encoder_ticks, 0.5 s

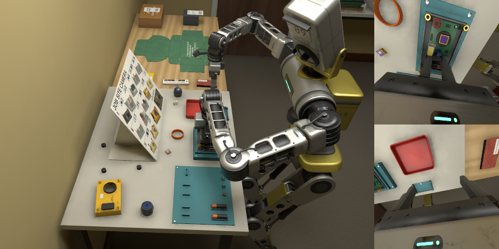R joints 97 68 -93 123 -86 92 -126, 362 -270 124, 1 0 -100, 1 -100 0, 110. L joints 73 22 -79 105 76 -98 -8, 385 34 52, 0 0 -100, -100 -1 0, 23. Torso joints 377. Base. Camera 475 947 942, 0 -75 -67, -100 -3 4
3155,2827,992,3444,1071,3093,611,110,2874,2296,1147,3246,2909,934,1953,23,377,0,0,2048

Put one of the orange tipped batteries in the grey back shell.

3154,2827,991,3444,1069,3092,611,110,2878,2295,1142,3247,2909,936,1956,38,377,0,0,2048
